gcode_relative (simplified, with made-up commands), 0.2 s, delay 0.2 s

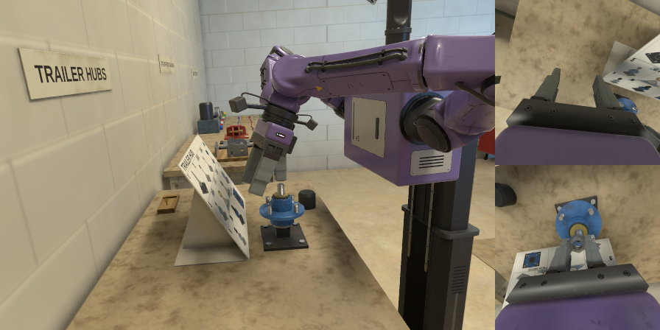R 396 43 192, 0 -1 -100, 10 100 -1, 29. L 501 278 253, 42 3 -90, 7 -100 0, 63. Base. Camera 578 896 461, -11 -96 -26, -99 13 -7

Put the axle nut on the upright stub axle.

T1 G91 G1 X0.3 Y0.2 Z0.0 A0.0 B0.0 C0.0 S17.6
